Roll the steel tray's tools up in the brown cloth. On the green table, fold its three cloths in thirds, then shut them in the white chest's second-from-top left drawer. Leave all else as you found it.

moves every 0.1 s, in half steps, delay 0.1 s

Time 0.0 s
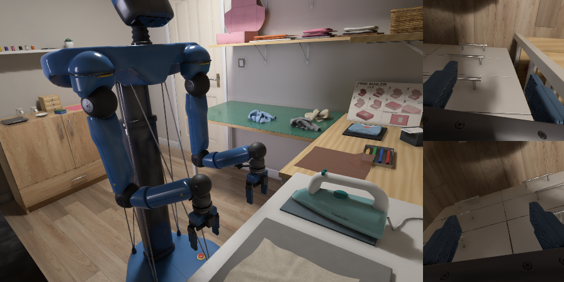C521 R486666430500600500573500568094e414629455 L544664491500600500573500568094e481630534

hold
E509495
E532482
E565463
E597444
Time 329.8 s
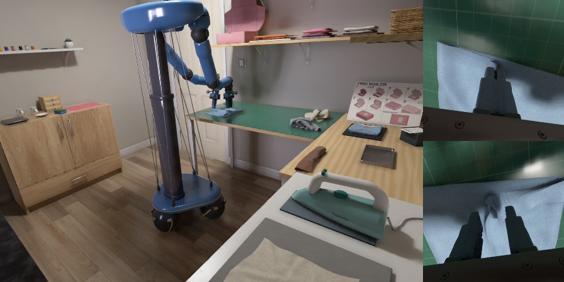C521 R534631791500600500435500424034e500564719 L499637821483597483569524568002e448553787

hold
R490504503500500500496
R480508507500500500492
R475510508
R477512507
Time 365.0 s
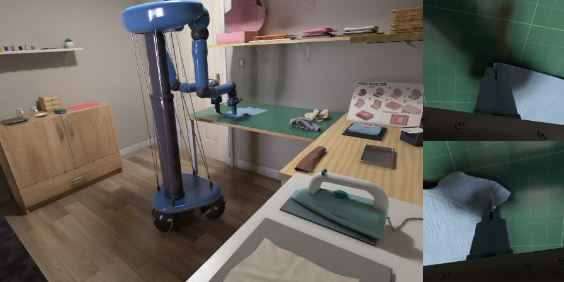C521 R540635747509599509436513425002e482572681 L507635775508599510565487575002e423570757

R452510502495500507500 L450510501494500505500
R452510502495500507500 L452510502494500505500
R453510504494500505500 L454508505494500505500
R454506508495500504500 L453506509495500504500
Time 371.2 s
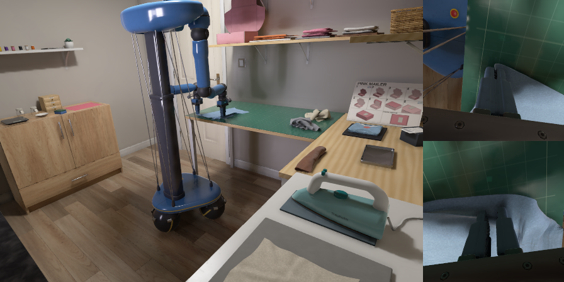C521 R518640758500600499435500424014e485572686 L463639786496600496565506576002e396572750

R500516500
R500504500
hold
hold
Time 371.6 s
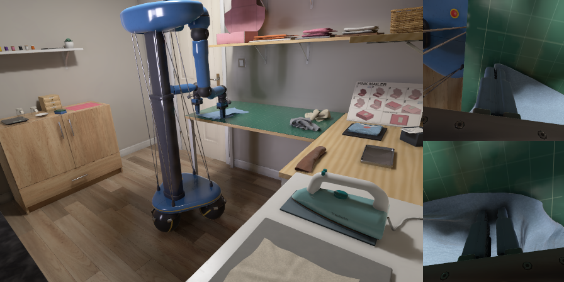C521 R518643759500600500435500424014e486572687 L463639786496600496565505576002e396572750

R505502522 L506500513502500499500
R512502545 L514500525
R517502557 L516500531502500499500
R517502557 L517500532
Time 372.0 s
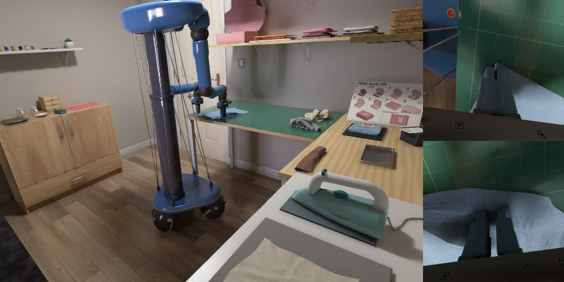C521 R519643765500600500435500424014e487572691 L465639789497600497565504576002e397572751

R516502555 L516500531502500499500
R514502554 L515500529
R516502555 L514500528502500499500
R516502555 L516500528503500497500
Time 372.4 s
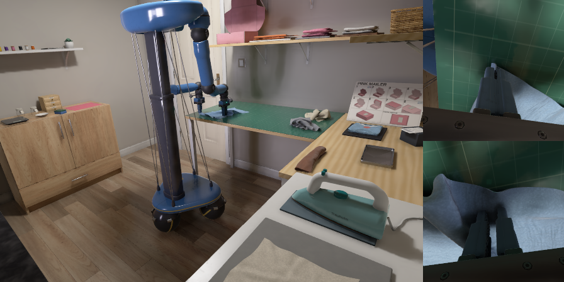C521 R523643778500600499435500424014e493569706 L469639797498600498565503576002e403572754

R514504554 L516500528
R514502554 L516500531502500499500
R515498551 L516500531502500499500
R514494544502500499508 L516500528
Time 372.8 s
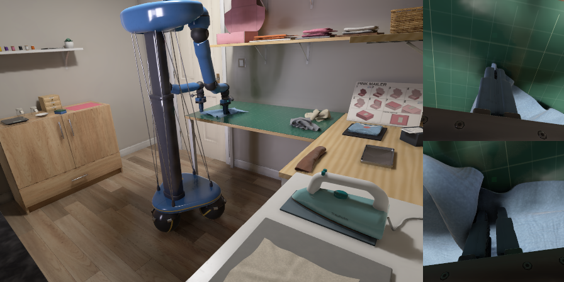C521 R526643789500600499435499424014e497565718 L472639803500600499565501576002e407572757

R510480531 L509500516
R506466516500500500516
R504462499 L499498498
R508462485
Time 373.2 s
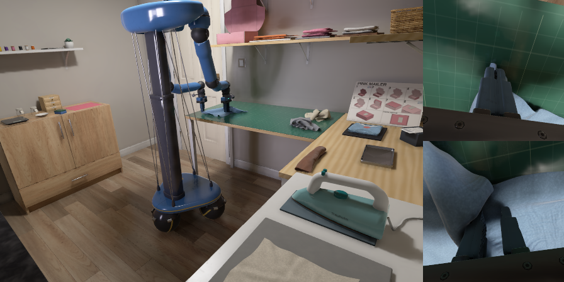C521 R528639794500600500435500424029e499563721 L473639805500600500565501576002e409572759

R518472463
R525484444
R531492429
R534494423
